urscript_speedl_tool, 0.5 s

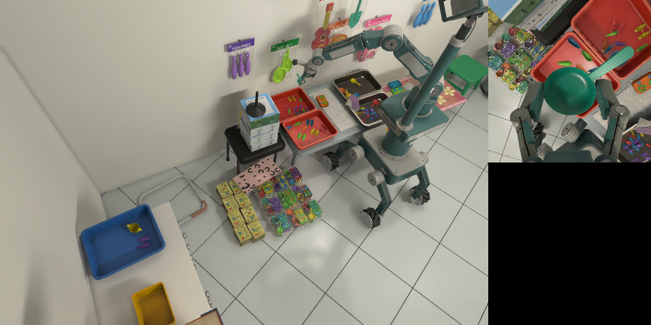R 363 1443 1491, -29 95 9, 27 -1 96, 47. Base. Camera 2307, 2 84 54, 100 -2 0

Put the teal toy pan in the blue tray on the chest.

speedl(in_tool([0.067, -0.087, -0.039, 0.09, 0.01, -0.24]), a=5)
rq_move(106)
set_base([0.000, 0.000, 0.000])
